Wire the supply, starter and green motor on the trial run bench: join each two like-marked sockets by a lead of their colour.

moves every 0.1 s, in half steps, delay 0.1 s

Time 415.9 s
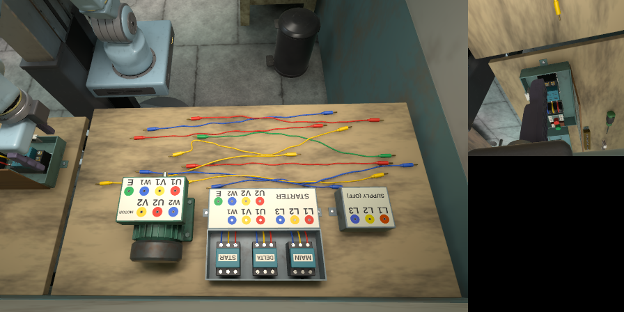C566 R398629323501600500501500400072e396565403

hold
B502500500
B509500500
B518500500
B526500500
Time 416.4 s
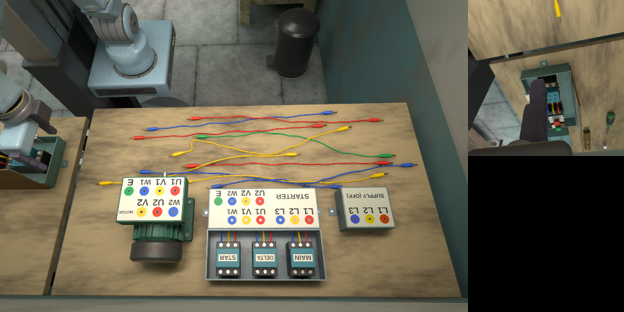C566 R400629323501600500501500400072e397565403

B534499500
B542499500
B548500500
B554499500
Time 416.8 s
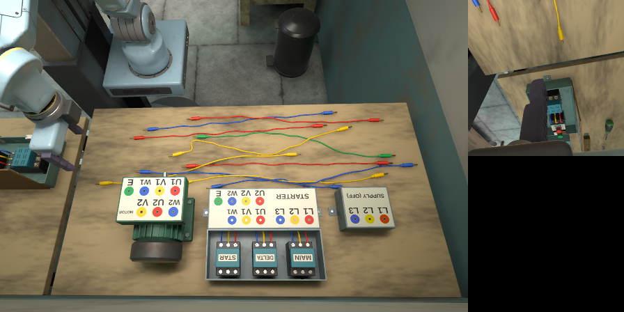C566 R416629322501600500501500400072e411565403

B559499500
B563500500
B565499500
B566499500
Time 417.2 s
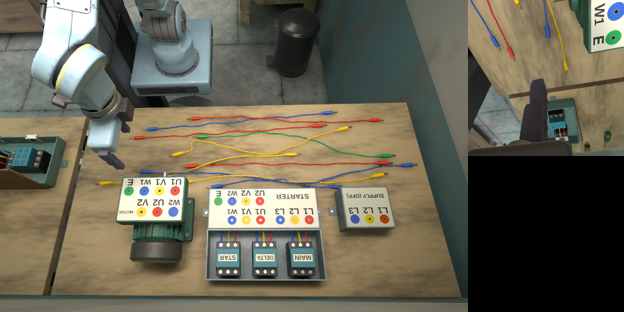C566 R442629323501600500501500400072e437565403

B567499500
B566499501
B565500501
B562499500
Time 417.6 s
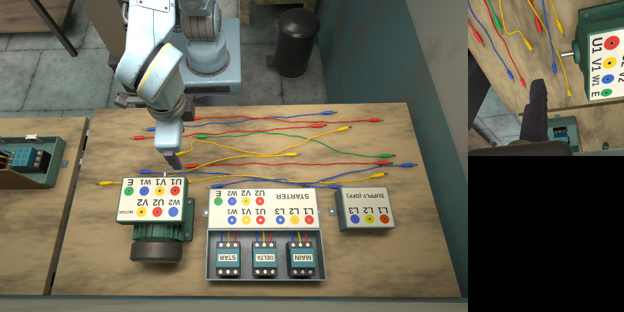C566 R472629322501600501501501400072e466565403

B557499500
B552500500
B547499500
B539499500
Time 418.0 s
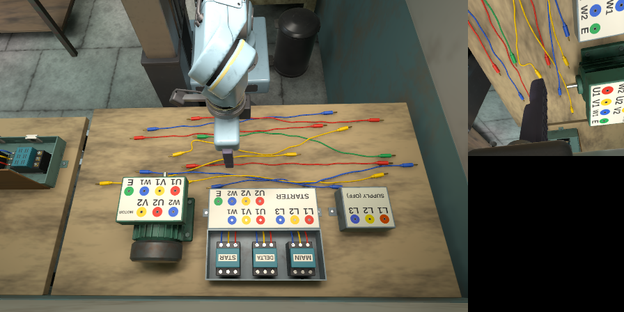C566 R497629322500600500501500400072e492565403

B532500500
B524500500
B515499500
B507500500
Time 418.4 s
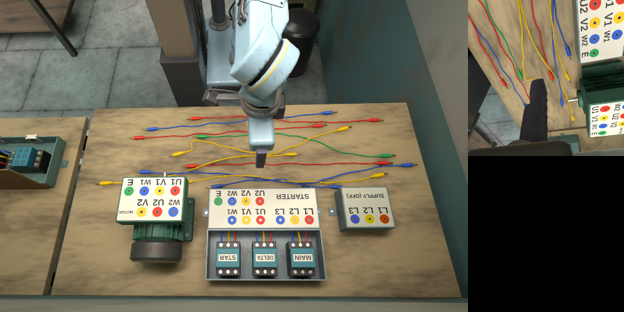C566 R510629322500600500501500400072e507565402

hold
hold
hold
hold
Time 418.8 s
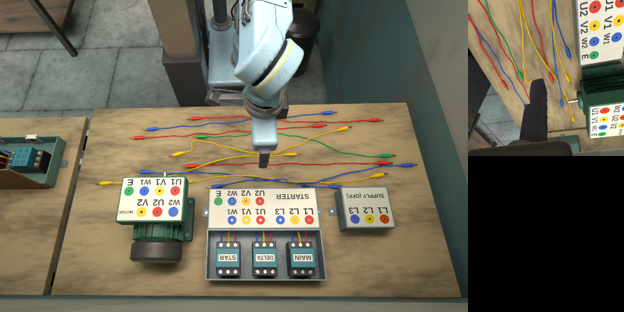C566 R510629322501600500501500400072e508565402

hold
R500506500
R500516500e500516500
R500530500e500532500
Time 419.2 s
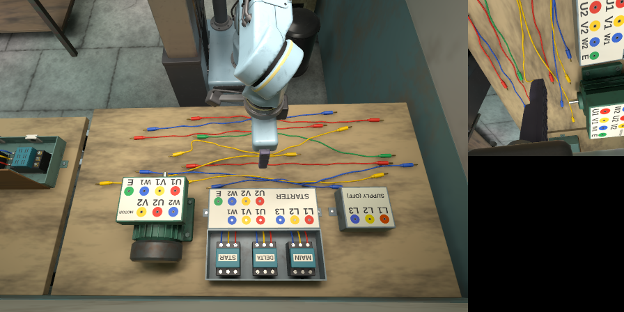C566 R510630322501600500501500400072e508565402

R500540500e500542500
R500548500e500542500
R500552500e501542498
R500546500e500542500
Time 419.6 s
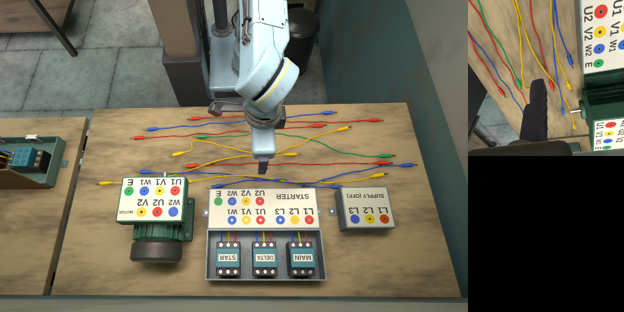C566 R510640322501600500501500400072e508573402

R500540500e500542500
R500540500e500542500
R500540500e500540500
R500540500e500540500
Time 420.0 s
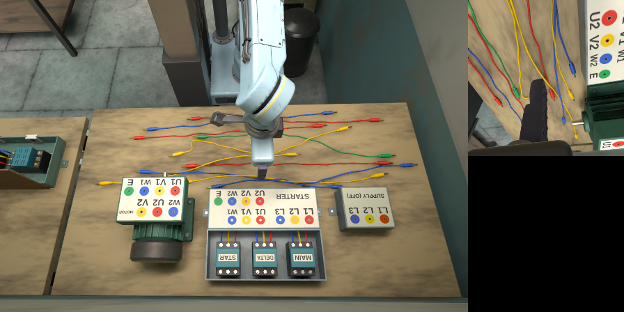C566 R510649322501600500501500400072e508583402

R500538500e500540500
R500540500e500542500
R500542500e500542500
R500542500e500540500
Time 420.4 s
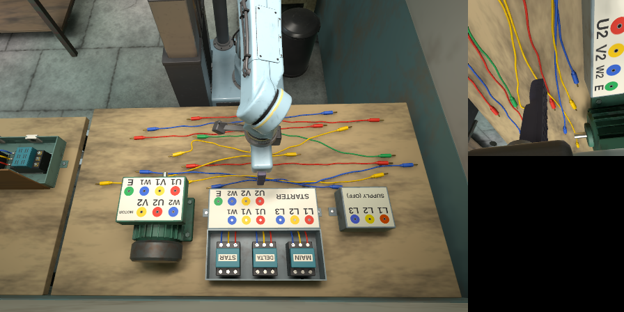C566 R510658322501600500501500400072e508592402

R500540500e500540500
R500532500e499540502
R500520500e501534503
hold
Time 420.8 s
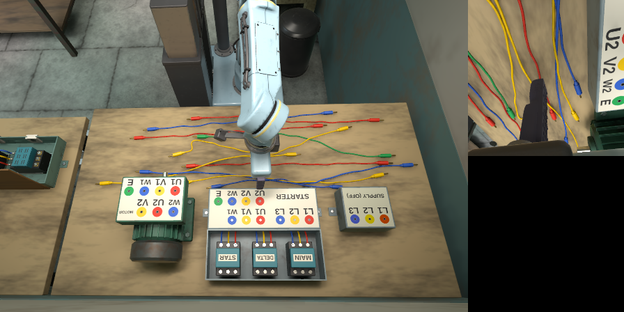C566 R510666322501600500501500400072e508601402

hold
hold
hold
hold
R497498501501498503460
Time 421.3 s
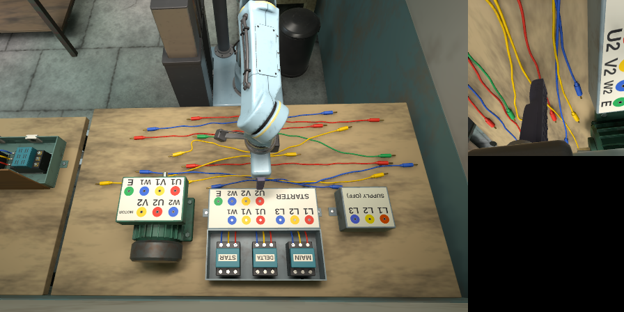C566 R510666322501600500501500400072e508603402

R494494501499496504460
R487488498499490509460
R475484498499484516466
R462488499498480521500
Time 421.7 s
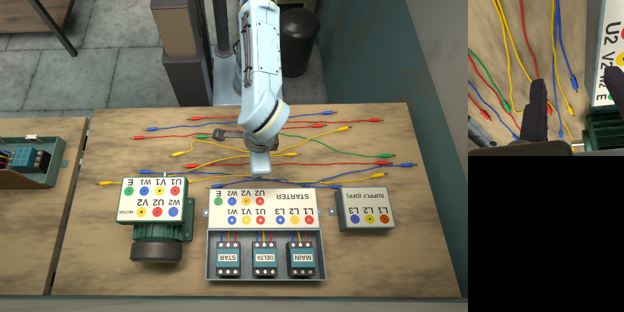C566 R508664322495600500507500400042e509602403

R451494499496476524500
R439500498495474526500
R432506498495474526500
R430510497493476524500
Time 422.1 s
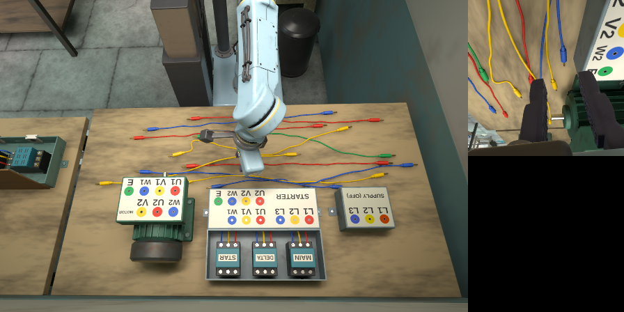C566 R496663321478597494525500403028e509602405

R430516497492474523500
R432518498491474525500
R432520498489474524500
R435526498487474523500
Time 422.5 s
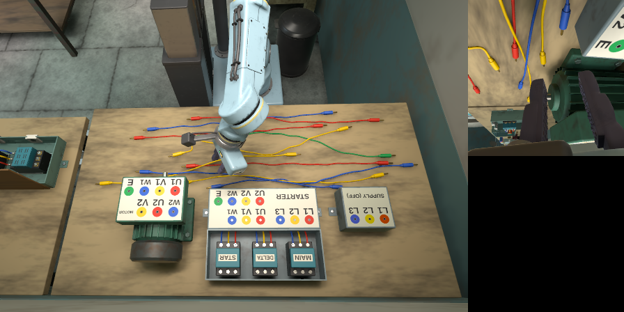C566 R481667321462591482543500410028e507601408

R437528497487476523500
R440534496486474522500
R445536497484474521500
R455534499484474521500
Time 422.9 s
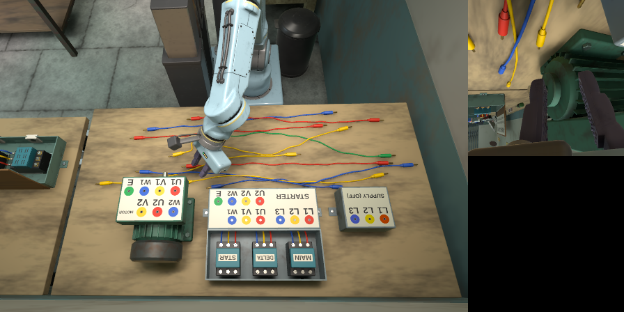C566 R467674320453581465560500420028e506600411

R468532498482476520500
R477530499485478516500
R484526499488482511500
R491518499492488504500
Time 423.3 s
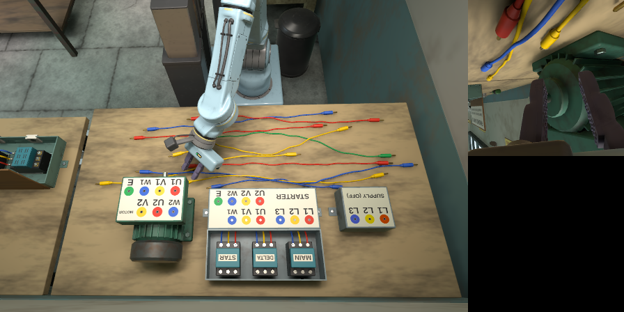C566 R460680320450569448573501431028e505600411

R496512499496494502500
hold
hold
hold
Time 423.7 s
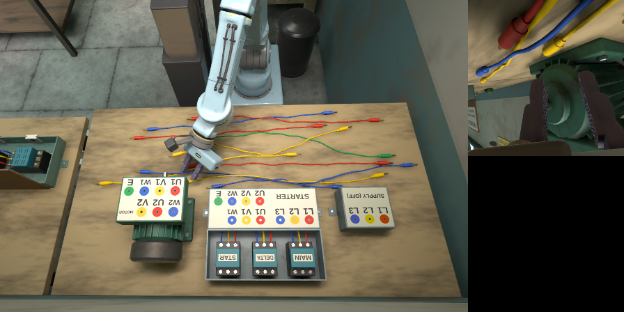C566 R459683320451567444576500434028e506600410

hold
R493508496
R488518490e489506481
R485528483
R485532483
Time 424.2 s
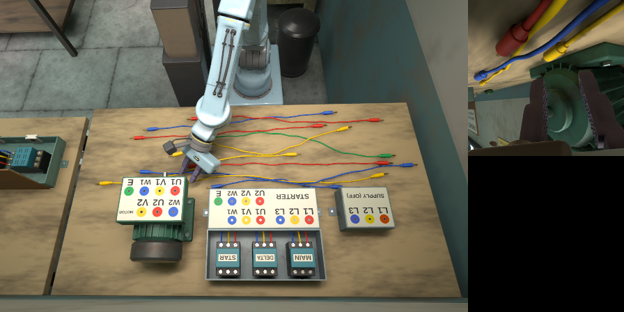C566 R457685318451567444575500434028e505601408

R490530486500498500500
R494524494
R498516499
R500512500
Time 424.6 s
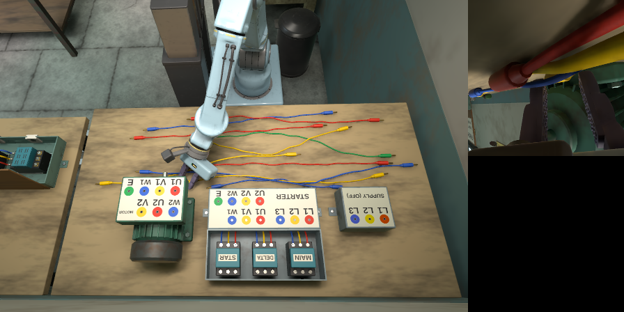C566 R455691315452567444576500435028e503603402

R500506500
hold
hold
R500504500500500500490
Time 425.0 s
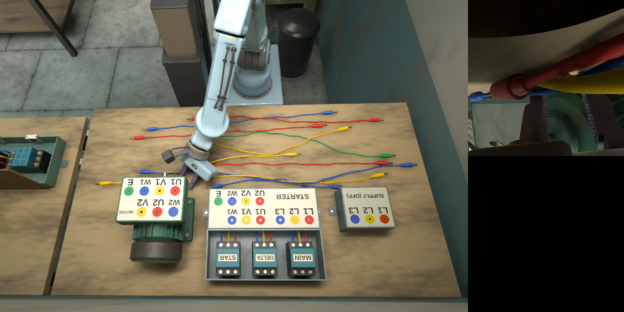C566 R455692316452567443576500435028e503603401

R500504500500500500490
R500504500500500500474
hold
R500504500503500499500
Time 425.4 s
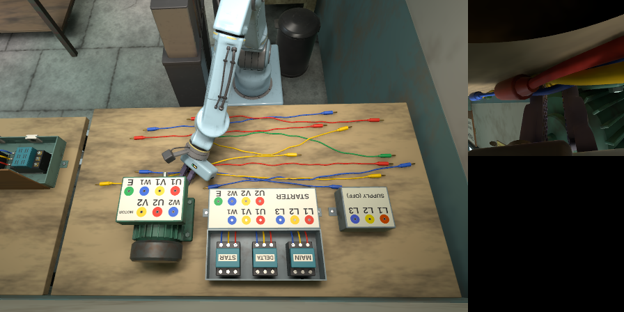C566 R455692316451566443576500435011e502603401

hold
hold
hold
hold
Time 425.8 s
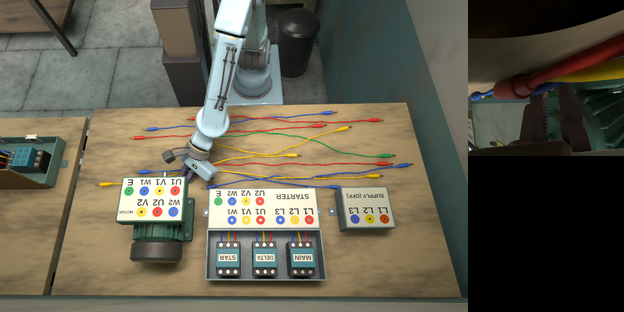C566 R455692316451567444576500435010e503603401

hold
hold
hold
hold
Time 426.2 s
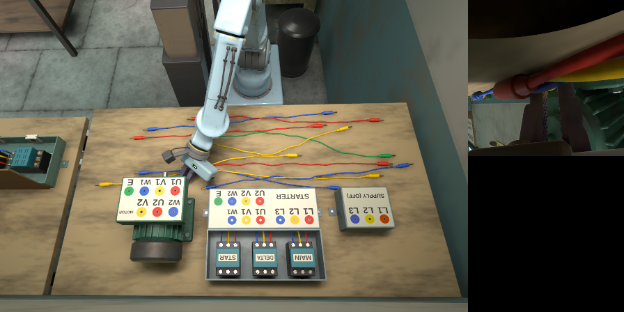C566 R455692316451567444576500435010e503603401

hold
hold
hold
hold
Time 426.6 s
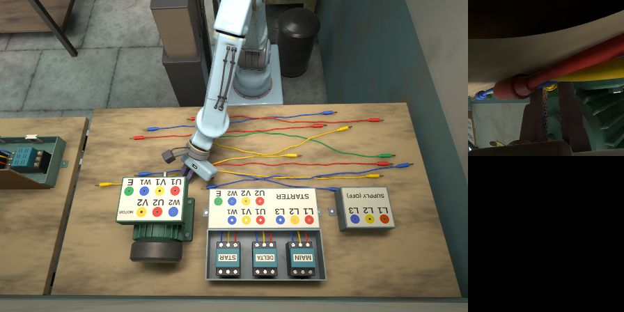C566 R455692316451567444576500435010e503603401

hold
hold
hold
hold
Re511502495
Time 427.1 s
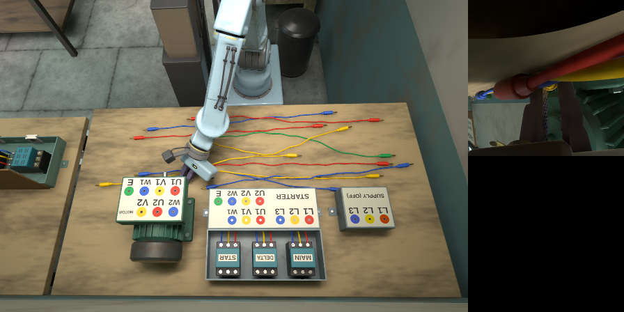C566 R455692316451567444576500435010e503603401

hold
Re514502493
R501502503
R499498504
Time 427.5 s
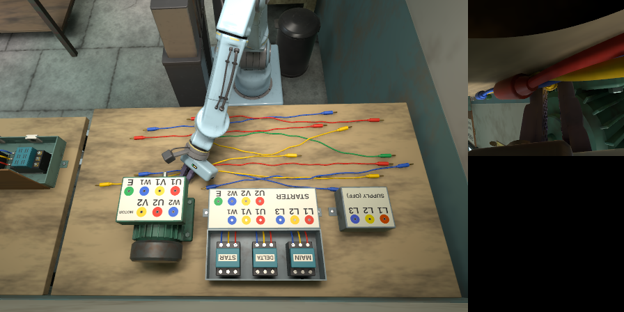C566 R455692316451567444576500435010e505604400

R496488514501504498500e502494516
R491478525502510497500e503488528
R484472535505514496500
R479472536505516496500
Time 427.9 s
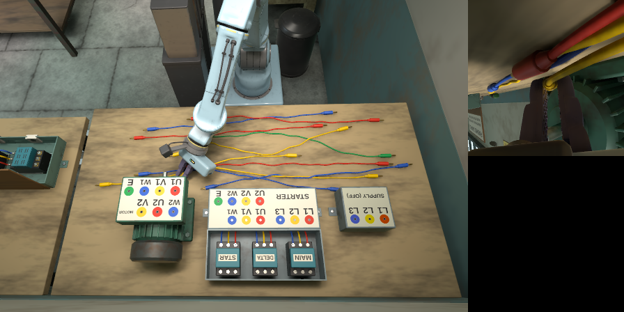C566 R454689320450568447573500431010e506602403

R472474539506518494500
R460476539507522493500
R445478540507526490500
R434480538508528488500
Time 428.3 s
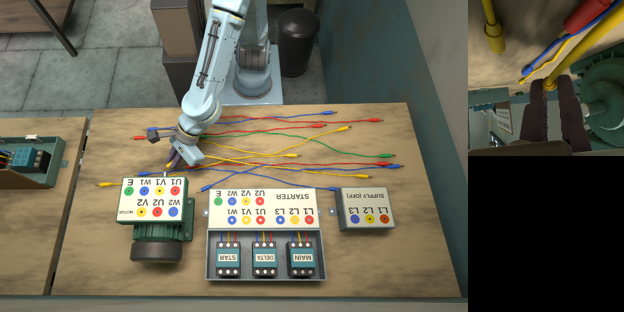C566 R446683328446573458561500421010e504600410

R429484532508528488500
R427486527508528488500
R423486526508528488500
R423486526505528489500
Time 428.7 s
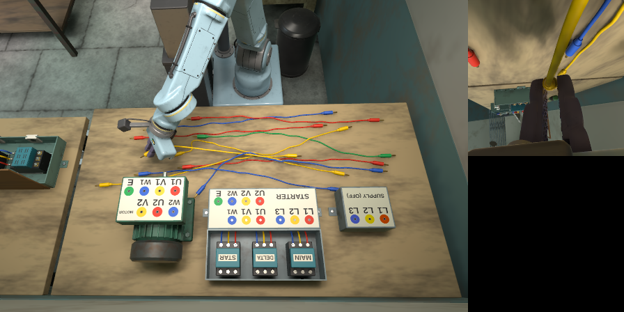C566 R430679335446580474543500410010e498601410

R421488525503528488500
R425486523503528488500
R424486522503528488500
R422488523503528488500
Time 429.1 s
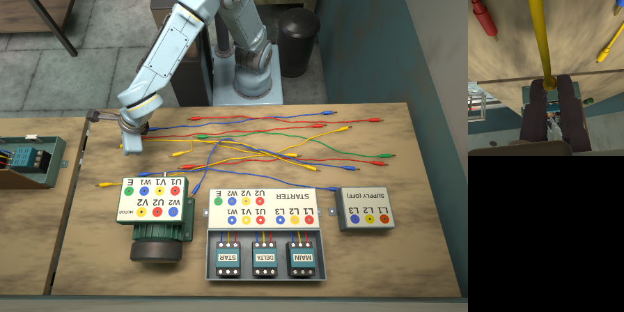C566 R414676340450586488522500403010e490604405

R425488523503528488500
R432490520502528487500
R437490519500530486500
R450492515500526488500e464530467
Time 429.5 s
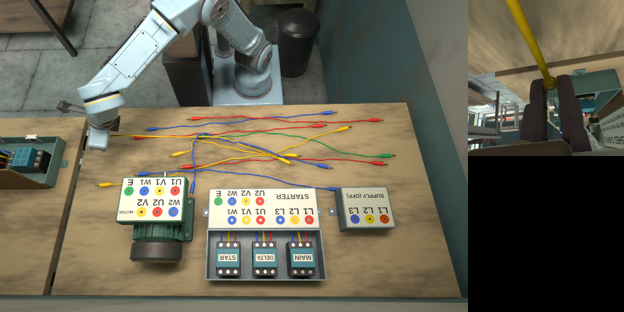C566 R398674345458591500501500400010e480609399

R462494511499522490500e473528468
R475496505500518493500e481520478
R485498505501512496500e488512485
R494498501499506497500e497506491
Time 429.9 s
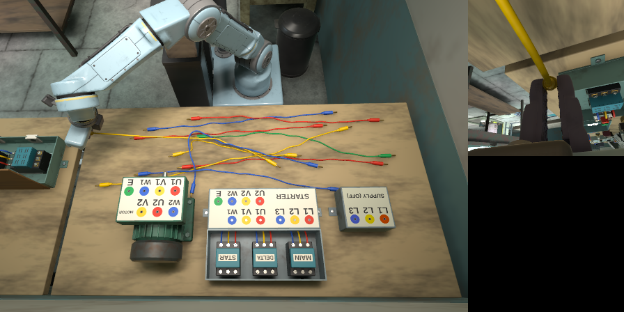C566 R390673347465594506485500401010e473615393

hold
hold
hold
hold
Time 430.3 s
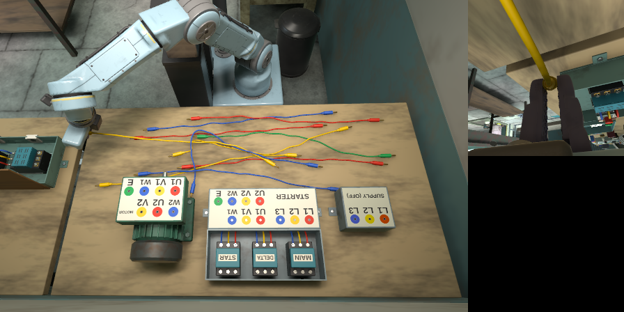C566 R390673347466594506483500401010e472616392

R500508500501498506500
R499516502503498514500
R500528500503496524500
R500538500505494529500
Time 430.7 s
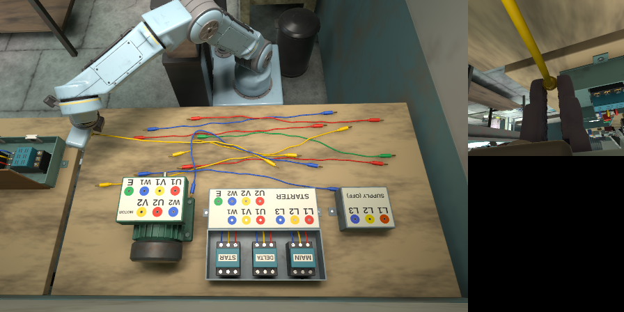C566 R389675347460591507484500401010e474615391

R500544500505492532500
R500544500502492533500
R501542498502492533500
R501536498504492531500
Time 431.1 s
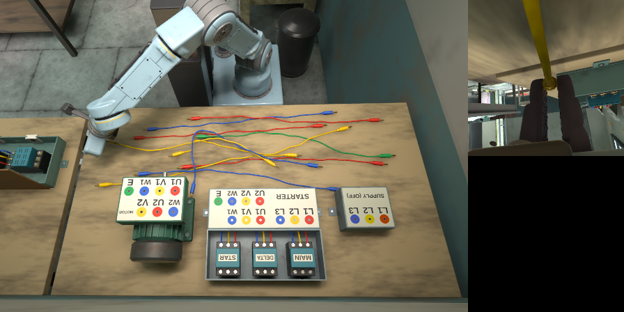C566 R389685347439579506489500401010e482614388

R501528498502494526500
R501524498501496517500
R500520500501498510500
R500512500
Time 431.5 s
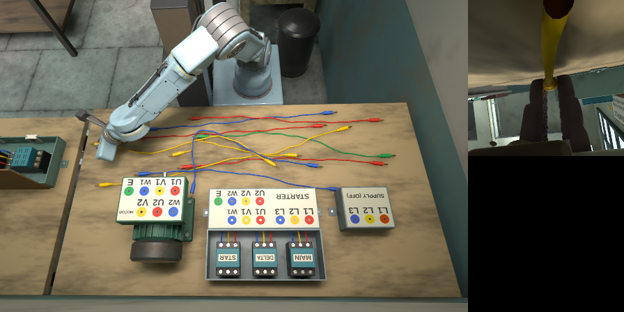C566 R390691347426567505494500400010e490617380

R500504500
hold
hold
R500500500500500500521
